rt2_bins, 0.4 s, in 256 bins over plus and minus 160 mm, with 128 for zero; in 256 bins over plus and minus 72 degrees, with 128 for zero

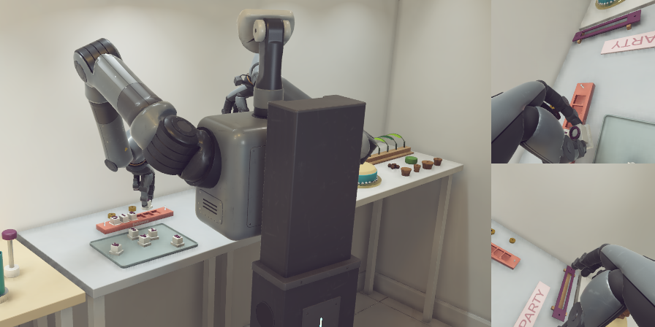R 493 -226 321, 0 0 -100, 100 0 0, 96, tips 17 -13 122, 29 106 123, 6 107 125, -18 107 121. L 578 32 97, -5 5 -100, -80 60 7, 8, tips 16 -29 123, 25 -62 125, 6 -45 63, -14 -43 56. Base. Camera -1021 824 763, 78 -56 -29, -57 -82 4

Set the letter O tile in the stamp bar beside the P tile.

0 128 128 128 128 128 128 0 128 128 128 128 128 128 128 128 128 128 128 128 161 120 128 132 125 184 255 128 128 128 128 128 128 128 128 128 128 128 128 128 128 128
